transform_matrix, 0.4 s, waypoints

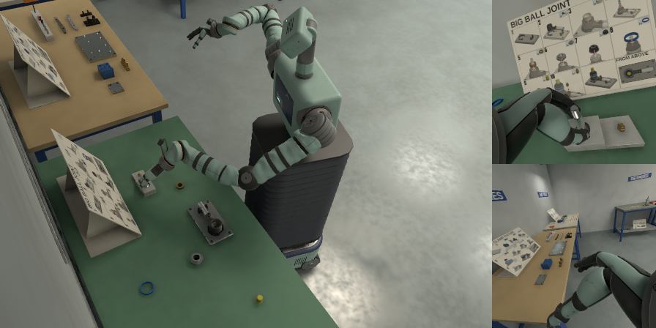R 358 -460 1148, 78 9 -62, 1 -99 -13, 81, tips 13 -10 103, 18 89 104, 3 90 105. L 663 53 879, 29 -37 -88, -79 -61 0, 30, tips 13 -18 105, 20 -61 105, 5 -60 105. Base. Camera 717 1206 2235, -25 -62 -74, -95 30 8
right matrix: 0.624 0.012 0.781 0.358 -0.092 -0.992 0.088 -0.460 0.776 -0.127 -0.618 1.148; gripper: 0.081; thumb: 0.013 -0.010 0.103; index: 0.018 0.089 0.104; middle: 0.003 0.090 0.105
left matrix: 0.540 -0.791 0.288 0.663 -0.700 -0.612 -0.368 0.053 0.467 -0.003 -0.884 0.879; gripper: 0.030; thumb: 0.013 -0.018 0.105; index: 0.020 -0.061 0.105; middle: 0.005 -0.060 0.105
base: 0.000 0.000 0.000

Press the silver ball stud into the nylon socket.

right matrix: 0.624 0.012 0.781 0.358 -0.090 -0.992 0.087 -0.460 0.776 -0.125 -0.618 1.148
left matrix: 0.540 -0.791 0.288 0.664 -0.700 -0.612 -0.368 0.053 0.467 -0.003 -0.884 0.881; gripper: 0.019; thumb: 0.013 -0.024 0.105; index: 0.020 -0.056 0.105; middle: 0.005 -0.056 0.105
